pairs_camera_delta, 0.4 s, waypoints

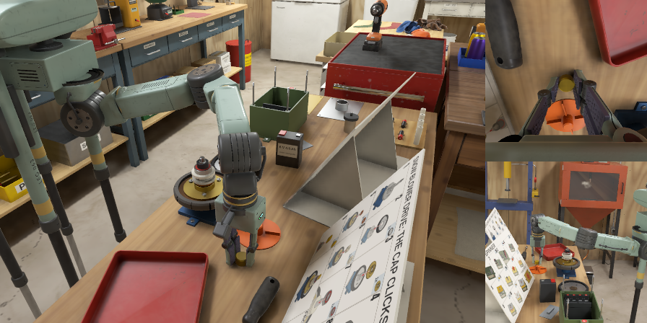R -2 194 730, 2 85 52, -89 -22 39, 26. Base. Camera 570, -2 -85 -53

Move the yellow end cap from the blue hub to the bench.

position x=+0 y=+1 z=+1 rotation rx=+0.3 ry=-0.2 rz=+0.2 grip=+13 | base forward=+0 left=+0 turn_left=+0.0
